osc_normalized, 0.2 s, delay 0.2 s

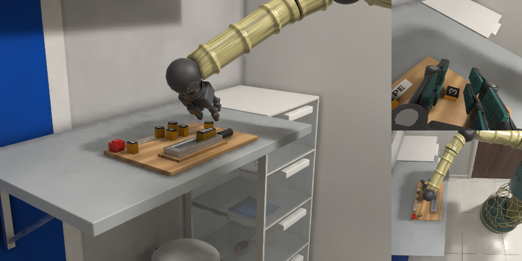R 908 -73 78, 22 -79 -57, -96 -26 0, 37. Camera 184 1013 402, 55 -78 -28, -82 -58 -1

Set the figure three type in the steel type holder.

[-0.001, 0.002, -0.015, 0.000, 0.000, 0.000, 0.33]
